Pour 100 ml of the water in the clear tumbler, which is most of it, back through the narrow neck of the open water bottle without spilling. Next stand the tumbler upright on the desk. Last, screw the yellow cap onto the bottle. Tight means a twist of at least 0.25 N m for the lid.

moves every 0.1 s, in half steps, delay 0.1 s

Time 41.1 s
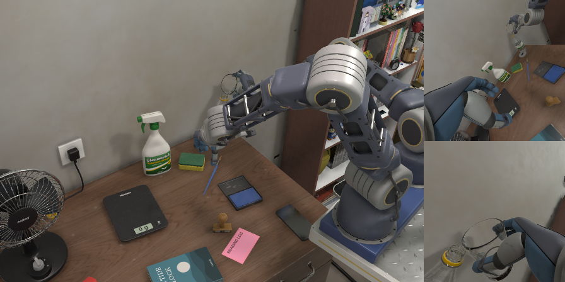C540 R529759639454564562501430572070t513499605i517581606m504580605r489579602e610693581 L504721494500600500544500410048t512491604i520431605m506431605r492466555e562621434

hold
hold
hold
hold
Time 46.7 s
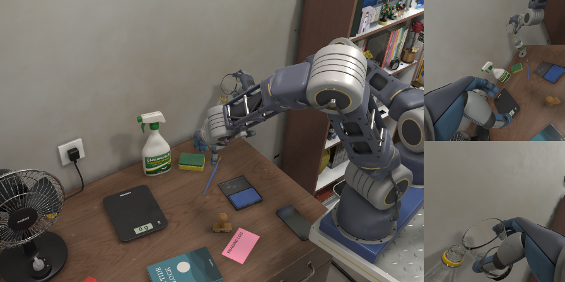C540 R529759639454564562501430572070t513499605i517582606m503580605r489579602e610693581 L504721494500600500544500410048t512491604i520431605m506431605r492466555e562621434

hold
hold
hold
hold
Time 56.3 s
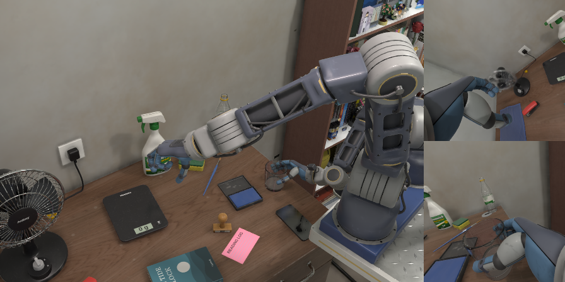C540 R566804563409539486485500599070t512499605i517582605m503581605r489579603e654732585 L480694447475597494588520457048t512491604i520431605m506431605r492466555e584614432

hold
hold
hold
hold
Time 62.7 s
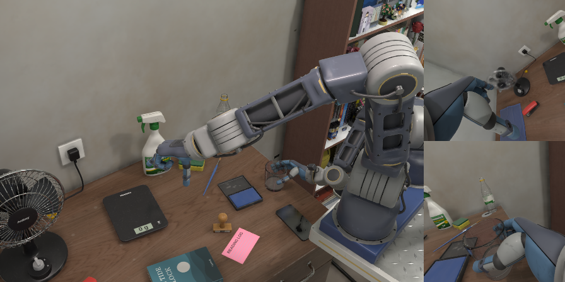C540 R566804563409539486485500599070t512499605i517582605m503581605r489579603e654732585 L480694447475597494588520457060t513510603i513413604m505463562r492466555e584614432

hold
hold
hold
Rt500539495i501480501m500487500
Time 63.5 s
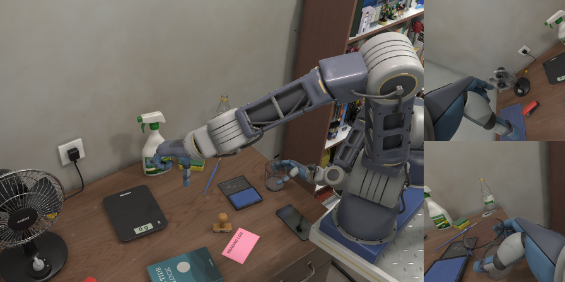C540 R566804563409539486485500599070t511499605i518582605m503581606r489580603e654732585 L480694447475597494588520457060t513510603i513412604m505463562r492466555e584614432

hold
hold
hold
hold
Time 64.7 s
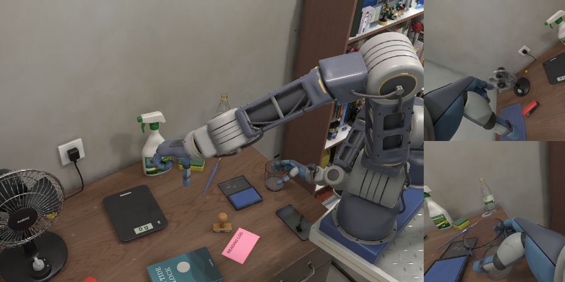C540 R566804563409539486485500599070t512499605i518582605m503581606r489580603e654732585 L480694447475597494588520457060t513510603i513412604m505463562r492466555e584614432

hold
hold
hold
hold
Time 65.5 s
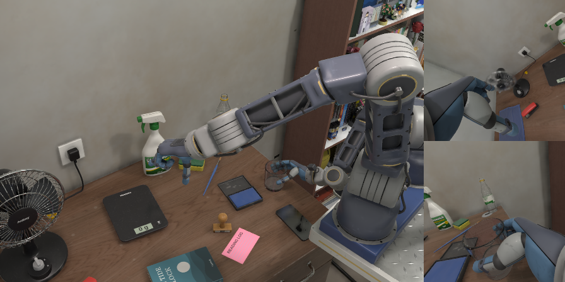C540 R566804563408537486485500599070t512499605i518583605m503581606r489580602e654733585 L481695450475597496588521457050t513503604i513418606m505463562r492466555e584614431

R543488506t500496500i500505500m500505500r500504500 L517536576513498491500t500487500i500508499
R559482508t501492499i500505499m500507500r500507500 L520542584515500490500t500486500i500513500
R568470511r500507500 L521542586515500490500t500488500i500513500
R568454513t501496499 L519542587516498489500t500497500i500511500
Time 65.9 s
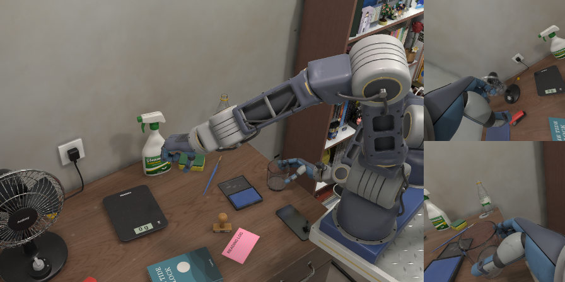C540 R574802564409538486485500599081t512493604i518588605m503586606r489584603e660729586 L484703466482598505590518460027t513486605i513431605m505463562r492466555e578615431

R551436520 L519542587516498489500t500498500i500505500
R529424528r500501500 L519542587515498490500t500502500i500501500
R508416536 L519542587515498490500t500491498i501508498m500500499r500500499e432538479
R493412542500500503500 L519544587515498490500t500498500i500502500m501500500r500500501e424548475
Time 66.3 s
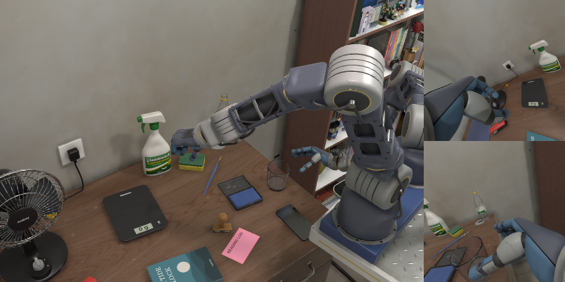C540 R585789569409538486485500599081t513489603i518587605m503589606r489589603e670714588 L488713486490598516592515463017t513482605i513440605m505463562r492466555e567620430

R485410545 L518544585516498489500t500488497i501512497m500500499r500500499e421554485
R484412548 L519542587518498490500t500502501i500497501m500500501r500500501
R484412550501500502500 L519542587516498491500i500497501
R484414550 L519542587515500490500i499494502
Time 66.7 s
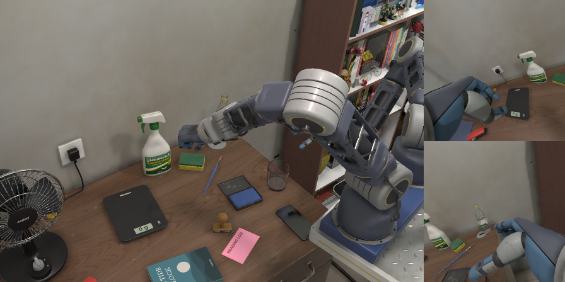C540 R582768580408537486485500599081t513489603i518587605m503589606r489590603e671687588 L493724508499596529594511467008t513475603i513446604m505463562r492467555e546635427

R484414550500500503500 L518542585515500490500
R486412546 L518542585516498489500e426578523
R488410542 L519544587516498489500
R489406537 L519544587516498491500
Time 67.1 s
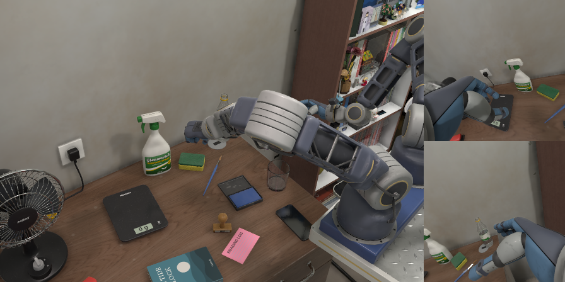C540 R579749591408536486485500599081t513489603i518587605m503589606r489590603e671666582 L497734527507592540595506468014t513479605i513442606m505463563r492466556e530650434

R490404531501500502500 L521542586516498491500
R492402527 L520542584515498490500e452584546
R494400526500500503500 L516540579515498490500
R493402525 L515534570513498491500
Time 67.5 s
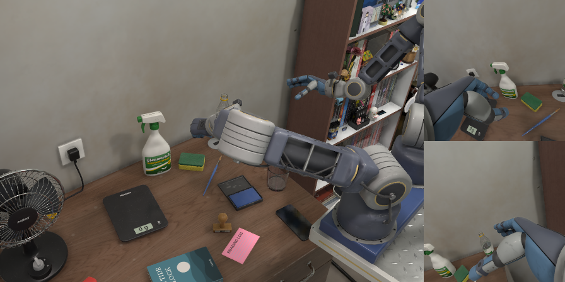C540 R576729598408535486485500599081t513489603i518587605m503589606r489590603e672648571 L501743547513586550595503470014t513479605i513442606m505463563r492466556e520668444

R493408522500502503500 L513524550509500496500
R494418519 L508514529506500498500
R498440514501500502500 L504506512
R499462508 L502500503502500499500
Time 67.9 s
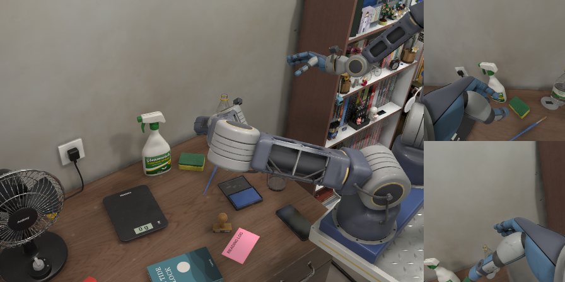C540 R575712603407534487486501599081t513489603i518587605m503589606r489590603e673638563 L503748556516582555596501471014t513479605i513442606m505463563r492466556e518674449

R500482503
hold
hold
hold
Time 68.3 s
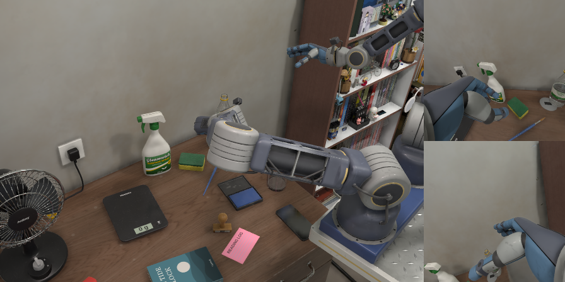C540 R574707604407534487486500599081t513489603i518587605m503589606r489590603e674636560 L503748557516582555596501471014t513479605i513442606m505463563r492466556e517675449

hold
hold
hold
R502504499 L502504499
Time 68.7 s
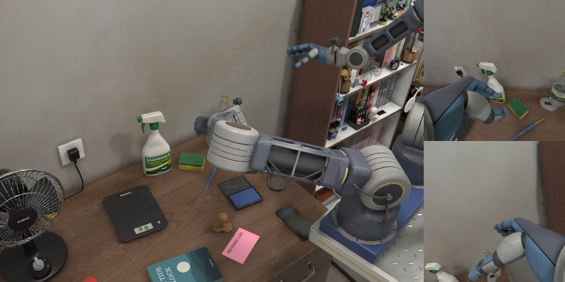C540 R574707604407534486486500599081t513489603i518587605m503589606r489590603e674636560 L503748557516582555596501471014t513479605i513442606m505463563r492466556e517675449

R502514499e501518502 L502514499e499520498
R502524499e502530499 L502526499e499532498
R503534498e502538499 L502534499e500538500
R502542499e498542504 L502542499e498544501
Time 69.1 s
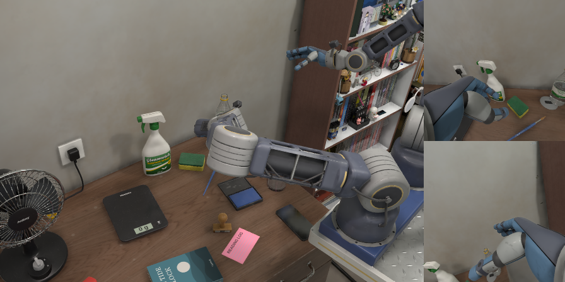C540 R574711604407534486486500599081t513489603i518587605m503589606r489590603e674639561 L503752557516582555596501471014t513479605i513442606m505463563r492466556e517679449

R502548499e499548508 L502548499e498550501
R500546497e499546506 L500546497e498548501
R503542498e500544503 L502540499e500542500
R502538499e498542501 L502540499e501540502
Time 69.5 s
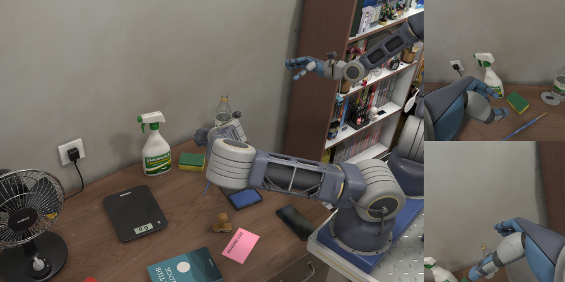C540 R574722604407534486486500599081t513489603i518587605m503589606r489590603e674651562 L503763557516582555596501471014t513479605i513442606m505463563r492466556e517691449

R502536499e499540498 L502536499e501538502
R502536499e499540498 L500536497e500540500
R502540499e500542500 L502538499e500542500
R502542499e500544503 L502542499e498544501
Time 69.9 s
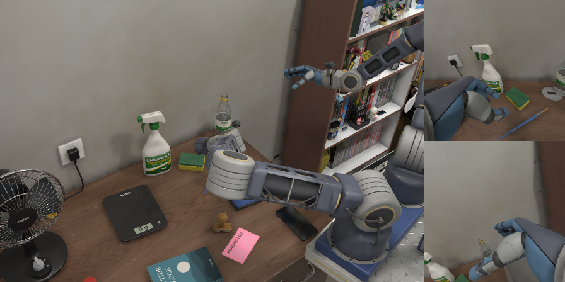C540 R574730604407534486486500599081t513489603i518587605m503589606r489590603e674658562 L503771557516582555596501471014t513479605i513442606m505463563r492466556e517698449

R502538499e500542500 L502540499e500542503
R502538499e500540500 L502538499e500540500
R502538499e498542501 L502538499e500542500
R500540497e498542501 L502538499e500542500
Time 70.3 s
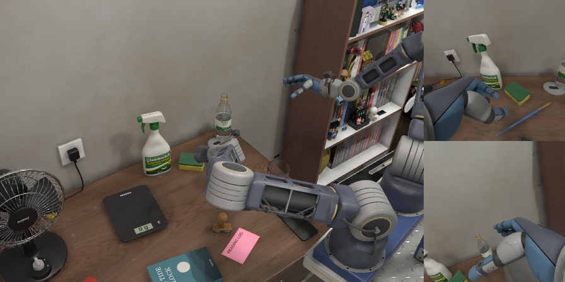C540 R574740604407534486486500599081t513489603i518587605m503589606r489590603e674669562 L503781557516582555596501471014t513479605i513442606m505463563r492466556e517709449

R502538499e500542500 L500538497e500540500
R502538499e500542500 L502540499e501540502
R502538499e500540500 L502540499e501542502
R500540497e498542501 L502538499e500542500
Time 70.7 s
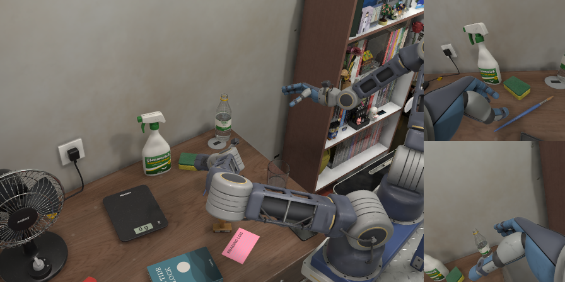C540 R574749604407534487486500599081t513489603i518587605m503589606r489590603e674678562 L504790557516582555596501471014t513479605i513442606m505463563r492466556e517718449

R503538498e500540500 L502538499e500542500
R503536498e499538498 L502536499e501538502
R502530499e499536496 L502530499e503532500
R499520498e500528493 L502520499e503524500
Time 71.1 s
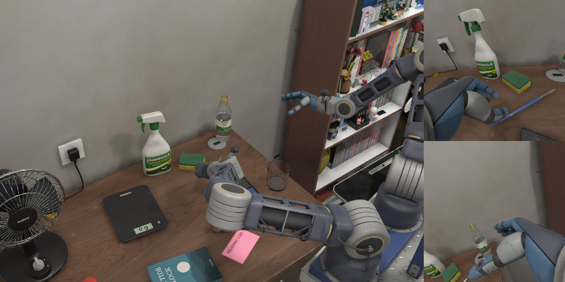C540 R575758604407534486486500599081t513489603i518587605m503589606r489590603e674687561 L504799557516582555596501471014t513479605i513442606m505463563r492466556e517726449

R502508499e499514496 Le502512499
hold
hold
hold
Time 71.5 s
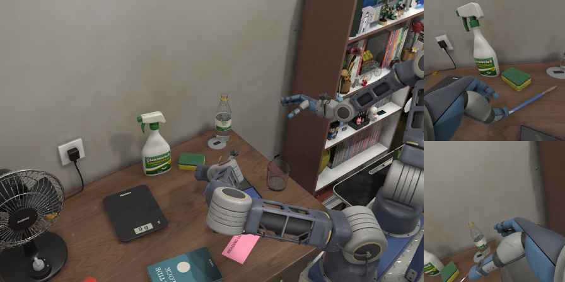C540 R575759604407534487486500599081t513489603i518587605m503589606r489590603e674688560 L504800557516582555596501471014t513479605i513442606m505463563r492466556e517728449

hold
hold
hold
hold
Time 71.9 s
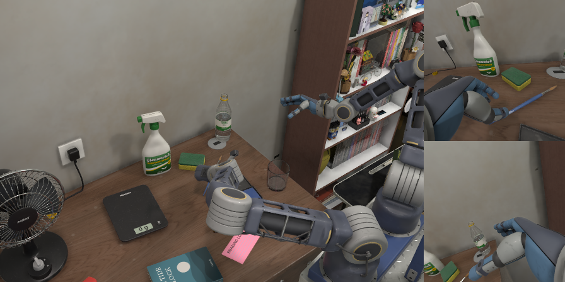C540 R575759604407534486486500599081t513489603i518587605m503589606r489590603e674688560 L504801557516582555596501471014t513479605i513442606m505463563r492466556e517728449

hold
hold
hold
hold
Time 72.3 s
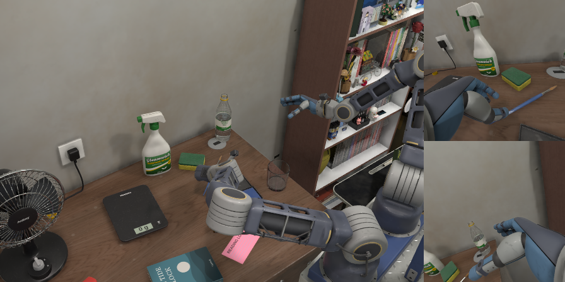C540 R575759604407534486486500599081t513489603i518587605m503589606r489590603e674688560 L504801557516582555596501471014t513479605i513442606m505463563r492466556e517728449

hold
hold
hold
hold
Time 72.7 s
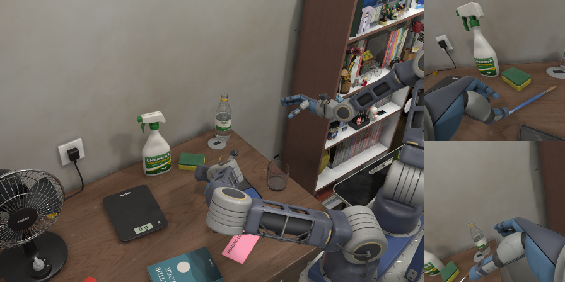C540 R575759604407534486486500599081t513489603i518587605m503589606r489590603e674688560 L504801557516582555596501471014t513479605i513442606m505463563r492466556e517728449

hold
hold
hold
hold
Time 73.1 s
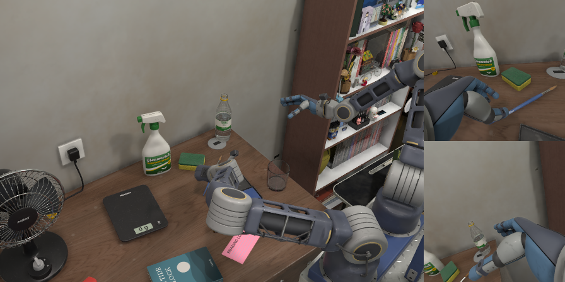C540 R575759604407534486486500599081t513489603i518587605m503589606r489590603e674688560 L504801557516582555596501471014t513479605i513442606m505463563r492466556e517728449

hold
hold
hold
hold
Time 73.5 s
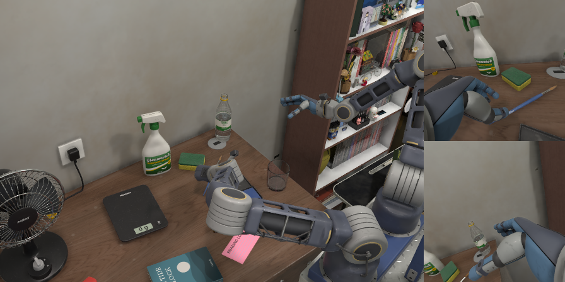C540 R575760604407534486486500599081t513489603i518587605m503589606r489590603e674688560 L504801557516582555596501471014t513479605i513442606m505463563r492466556e517728449

hold
hold
hold
hold
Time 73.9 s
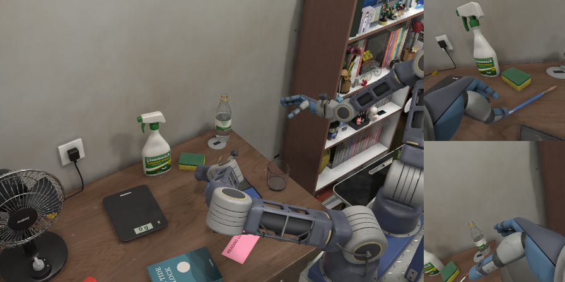C540 R575760604407534486486500599081t513489603i518587605m503589606r489590603e674688561 L504801557516582555596501471014t513479605i513442606m505463563r492466556e517728449

L499506498t500497499i500503499
L499516498t500491498i501509498m500500499r500500499
L500528500t500495499i500505499
L498536501t501489497i502510497m500500498r500500498
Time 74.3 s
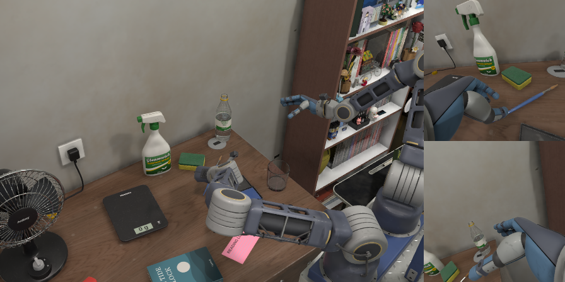C540 R575760604407534486486500599081t513489603i518587605m503589606r489590603e674688560 L503803557516582555596501471010t513477604i513445605m505463562r492466556e517729449

L497540500t500503501i499497501m500500501r500500501
L499540498499500498500m500500501r500500501e492540503
L499530498
L497518500
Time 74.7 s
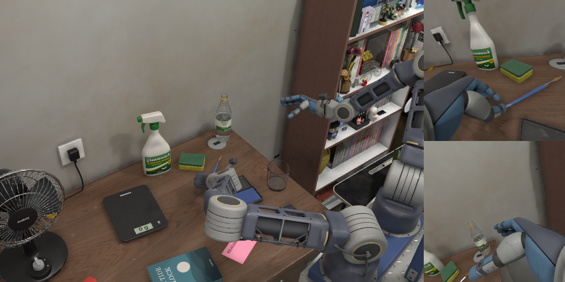C540 R575759604407534486486500599081t513489603i518587605m503589606r489590603e674688560 L503811557517582555596500471005t513473604i513447605m505463562r492467555e515737450

L500508500
L502502499
hold
hold
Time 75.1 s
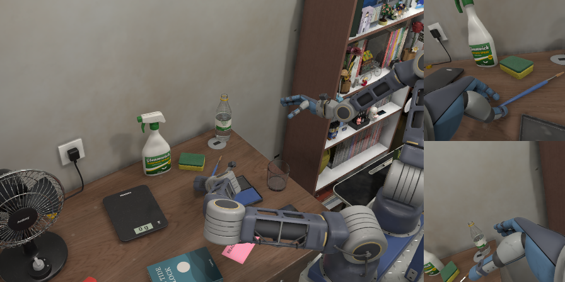C540 R575760604407534486486500599081t513489603i518587605m503589606r489590603e674688561 L502814557517582555596500471009t513476604i513445605m505463562r492466556e515740450

hold
hold
hold
hold
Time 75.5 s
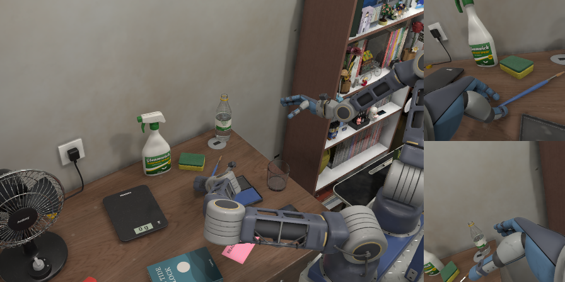C540 R575760604407534486486500599081t513489603i518587605m503589606r489590603e674688561 L503814557517582555596500471009t513476604i513445605m505463562r492466556e515740450

L502500499
hold
L502502499
L500504500
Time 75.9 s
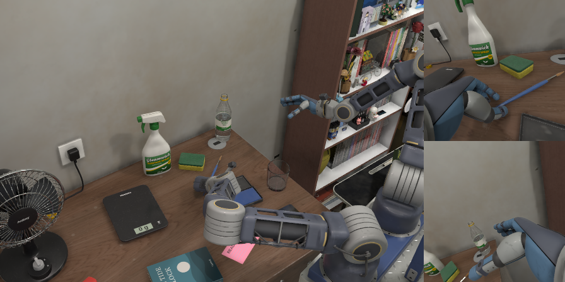C540 R575760604407534486486500599081t513489603i518587605m503589606r489590603e674688561 L503814557517582555596500471009t513476604i513445605m505463562r492466556e515740450

L500504500
L502502499
L502502499
L502504499
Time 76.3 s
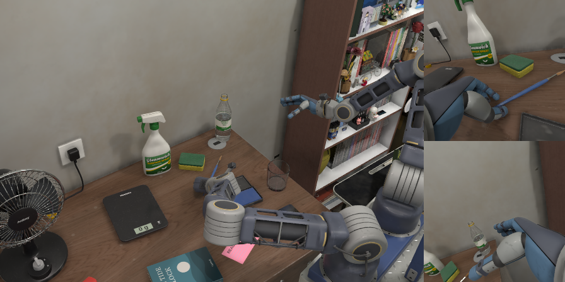C540 R575760604407534486486500599081t513489603i518587605m503589606r489590603e674688561 L503815557517582555596500471009t513476604i513445605m505463562r492466556e515741450

L502504499
L500506497i500499500
L502498499
Lt499500500
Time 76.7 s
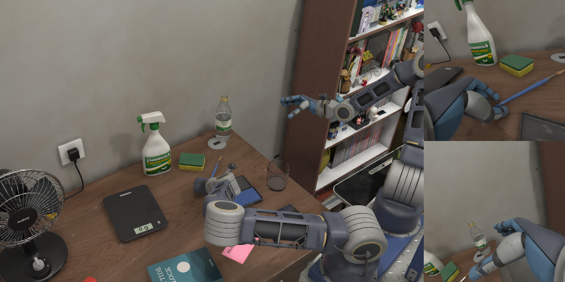C540 R575759604407534486486500599081t513489603i518587605m503589606r489590603e674688561 L502816557517582555596500471009t513477604i513446605m505463562r492466556e515741450

hold
hold
hold
hold
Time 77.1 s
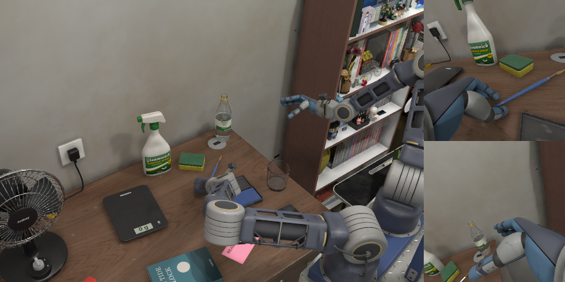C540 R575760604407534486486500599081t513489603i518587605m503589606r489590603e674688561 L503816557517582555596500471010t513476604i513445605m505463562r492466556e515741450

hold
hold
hold
hold
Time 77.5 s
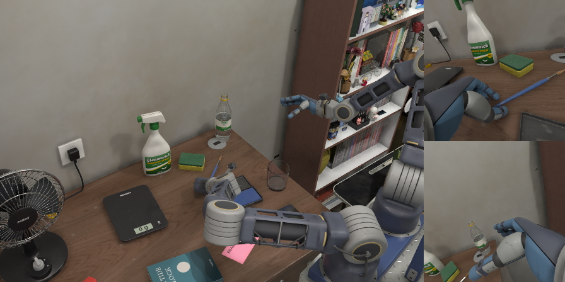C540 R575760604407534486486500599081t513489603i518587605m503589606r489590603e674688561 L503816557517582555596500471010t513476604i513445605m505463562r492466556e515741450

Lt499501500
hold
hold
hold
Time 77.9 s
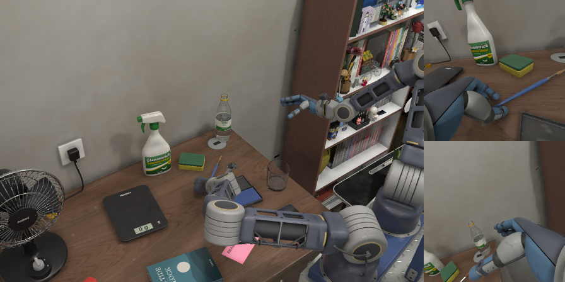C540 R575760604407534486486500599081t513489603i518587605m503589606r489590603e674688561 L503816557517582555596500471010t513477604i513445605m505463562r492466556e515741450

hold
hold
hold
Lt499498500i500502500
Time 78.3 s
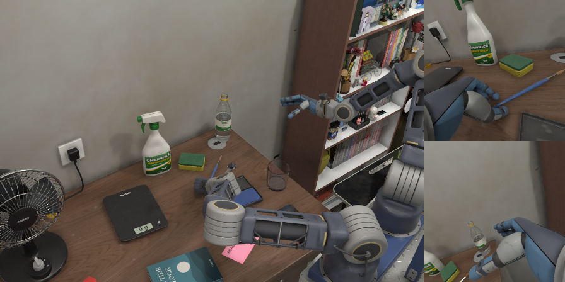C540 R575760604407534486486500599081t513489603i518587605m503589606r489590603e674688561 L503816557517582555596500471010t513477604i513445605m505463562r492466556e515741450

Lt499496500i500505500
hold
Lt500495500i501505500
Lt500495500i501505500
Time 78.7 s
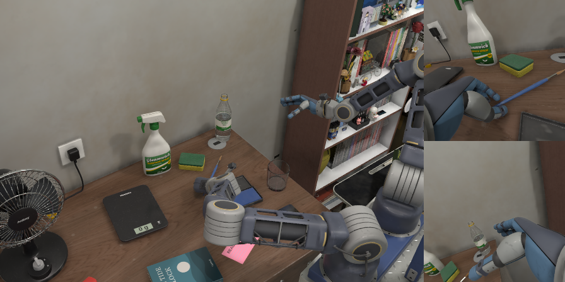C540 R575760604407534486486500599081t513489603i518587605m503589606r489590603e674688561 L503816557517582555596500471006t513475604i513448605m505463562r492466556e515741450

Li501505500
Lt499495500i500505500
Lt499495500i500505500
Lt499495500i500504500
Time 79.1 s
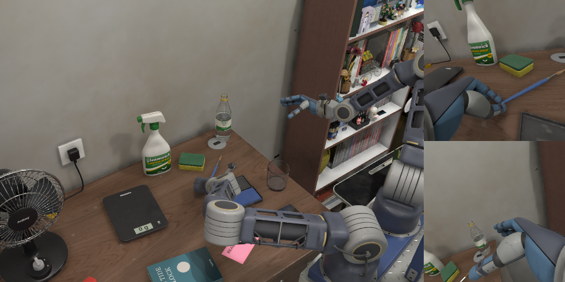C540 R575760604407534486486500599081t513489603i518587605m503589606r489590603e674688561 L503816557517582555596500471000t513470605i514454606m505463562r492466556e515741450

L500496497t499495500
L500492497t500495498i501505498
L502486499t500493497i501507497m500500497r500500498
L503480500t500495499i500504499r500500497
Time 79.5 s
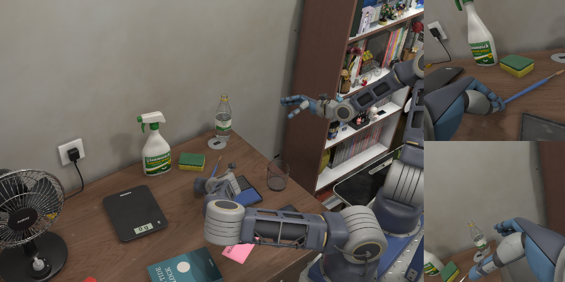C540 R575760604407534486486500599081t513489603i518587605m503589606r489590603e674688561 L503815557517582555596500471000t513466605i514458605m505463562r492466556e515740450

L500478500t500495499i500501500m500500498r500500498
L500478500t501494499i500501500
L502480499t501495499i500499500m500500501r500500501
L502486499t502488496i502508497m500500499r500499500
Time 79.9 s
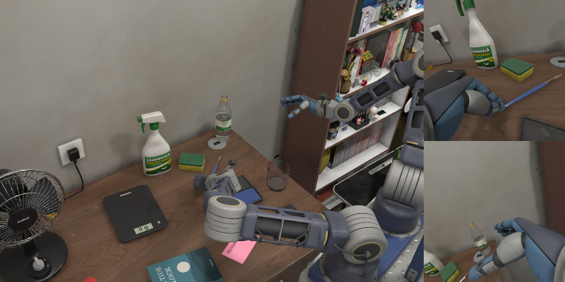C540 R575760604407534486486500599081t513489603i518587605m503589606r489590603e674688561 L503811557517582555596500471000t512466605i514458605m505463560r492466553e515735450

L502492499t502488496i502509496m500500498r500499498
Lt501497499i499500500
Li499498500m500500501r499500500
Lt501498499m500500502r500501502
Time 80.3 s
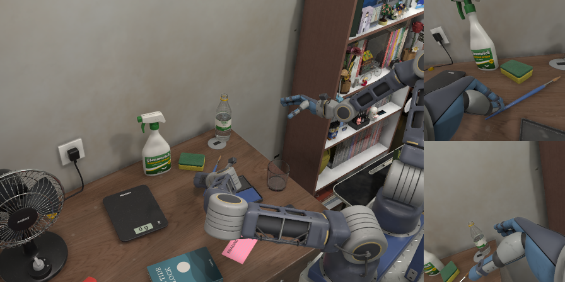C540 R575760604407534486486500599081t513489603i518587605m503589606r489590603e674688561 L503810557517582555596500471000t511466605i515459605m505463559r492465552e516734450

Lt502495498i501502499
Lr500500501
Lt501496499i500500499m500500501r500500501
Li500499500
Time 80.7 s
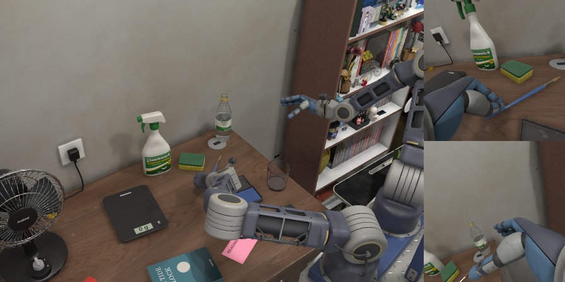C540 R575760604407534486486500599081t513489603i518587605m503589606r489590603e674688561 L503810557517582555596500471000t511467605i515459605m505463560r492466554e516734450

Lm500500501
Lt501496499i500498500m500500501
Lt501497499
Lr500500501
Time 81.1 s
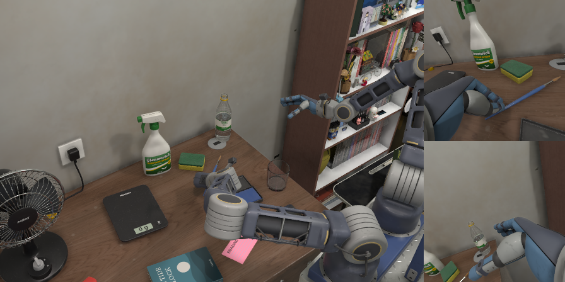C540 R575760604407534486486500599081t513489603i518587605m503589606r489590603e674688561 L503810557517582555596500471000t511467605i515459605m505463562r492466555e516734450

Lt501496499
Li500499500
hold
hold
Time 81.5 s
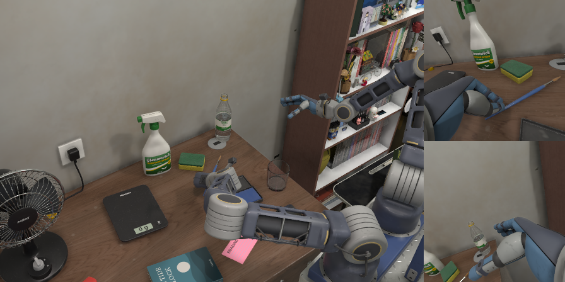C540 R575760604407534486486500599081t513489603i518587605m503589606r489590603e674688561 L503810557517582555596500471000t511467605i515459605m505463562r492466555e516734450

hold
hold
Lt501497499
hold
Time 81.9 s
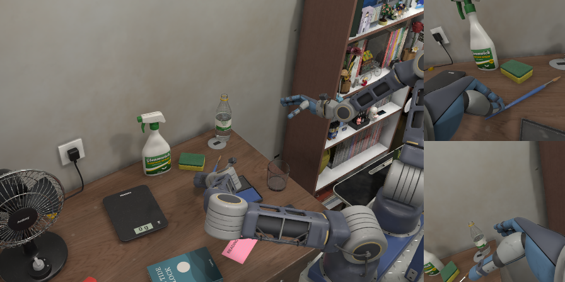C540 R575760604407534486486500599081t513489603i518587605m503589606r489590603e674688561 L503810557517582555596500471000t511467605i515459605m505463562r492466555e516734450

hold
Lt501496499
hold
Lr500500499
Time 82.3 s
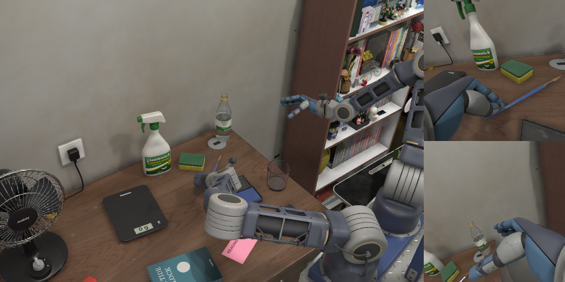C540 R575760604407534486486500599081t513489603i518587605m503589606r489590603e674688561 L503810557517582555596500471000t511467605i515459605m505463562r492466555e516734450

hold
hold
hold
hold
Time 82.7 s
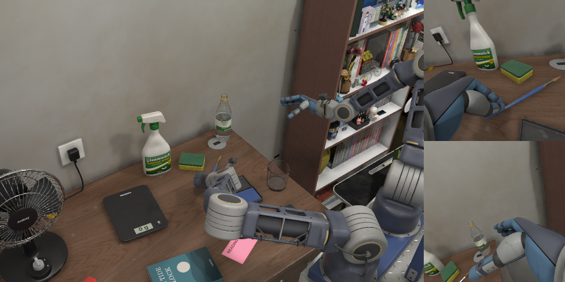C540 R575760604407534486486500599081t513489603i518587605m503589606r489590603e674688561 L503810557517582555596500471000t511467605i515459605m505463562r492466555e516734450

hold
hold
hold
Li500499500
